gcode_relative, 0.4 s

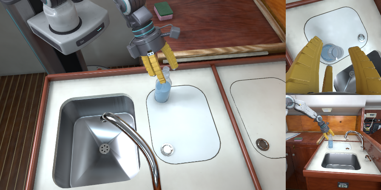R 638 -32 1020, 56 -3 -83, 49 -79 36, 65. Camera 825 -386 1526, -32 42 -85, 78 62 1

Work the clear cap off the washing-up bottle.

G91 G1 X2.9 Y0.3 Z2.6 A-5.4 B8.7 C11.3 S64.4
